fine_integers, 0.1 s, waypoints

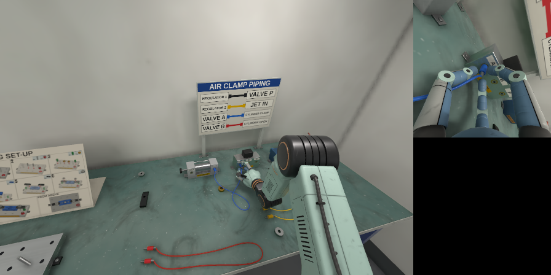R 635 -156 898, 97 1 -25, 13 -87 48, 22, tips 0 -18 147, 17 10 147, -17 10 147. Base. Head -13 33. Camera 60 189 1528, 81 -19 -55, -23 -97 0
63470,-15638,89766,21904,5827,16976,2207,0,-1831,14669,1691,990,14684,-1650,982,14684,0,0,0,-2327,5844

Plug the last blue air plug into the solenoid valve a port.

62925,-15703,89665,21854,5793,17023,750,0,-1106,14672,972,544,14696,-983,545,14680,-17,15,0,-2424,5844
